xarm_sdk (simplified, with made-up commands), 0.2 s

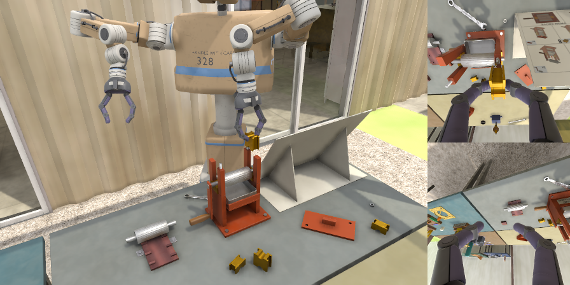R 400 -335 337, 53 7 -84, -24 97 -7, 54, tips 0 -35 146, 0 35 146. L 435 144 308, 18 12 -98, -58 81 -1, 19, tips 0 16 145, 0 -19 146. Base. Camera 1337 193 788, -86 -17 -49, -17 99 -5
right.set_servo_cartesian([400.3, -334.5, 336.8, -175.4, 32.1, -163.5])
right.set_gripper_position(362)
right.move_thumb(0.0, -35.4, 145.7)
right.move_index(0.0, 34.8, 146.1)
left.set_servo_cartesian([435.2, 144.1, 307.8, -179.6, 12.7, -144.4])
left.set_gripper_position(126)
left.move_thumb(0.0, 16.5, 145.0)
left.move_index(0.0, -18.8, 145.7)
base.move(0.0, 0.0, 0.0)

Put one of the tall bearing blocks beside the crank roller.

right.set_servo_cartesian([400.2, -334.3, 336.9, -175.4, 32.1, -163.5])
right.set_gripper_position(366)
right.move_thumb(0.0, -35.2, 145.7)
right.move_index(0.0, 35.8, 146.1)
left.set_servo_cartesian([435.3, 144.7, 295.6, -179.4, 12.9, -144.3])
left.set_gripper_position(25)
left.move_thumb(0.0, -14.8, 127.5)
left.move_index(0.0, 26.3, 116.9)
